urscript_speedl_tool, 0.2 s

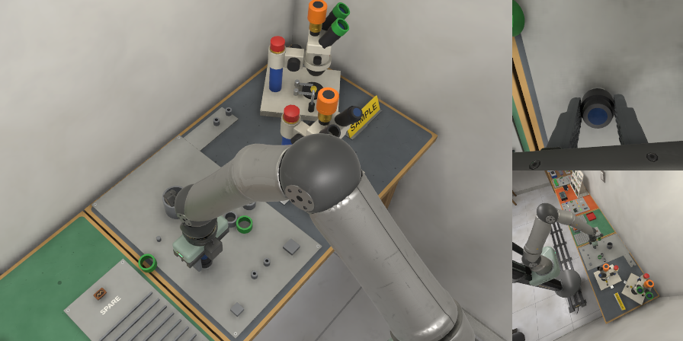R -102 1084 510, 0 100 0, 67 0 74, 32. Base. Camera 1118, 1 83 56, 100 -1 0

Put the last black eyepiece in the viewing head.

speedl(in_tool([-0.001, 0.003, -0.032, -0.01, 0.00, 0.00]), a=5)
rq_move(203)
set_base([0.000, 0.000, 0.00])
